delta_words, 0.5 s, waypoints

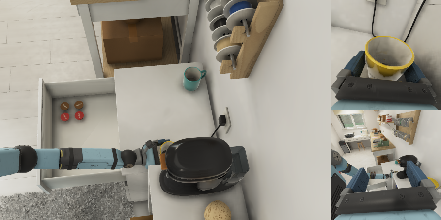R -121 797 -55, 10 7 99, 99 -12 -10, 94. L 77 1465 476, 97 14 18, 18 0 -98, 94. Camera 1515, 4 91 42, 100 -4 0

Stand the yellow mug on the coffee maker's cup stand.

R right 0 L right 0 close 27
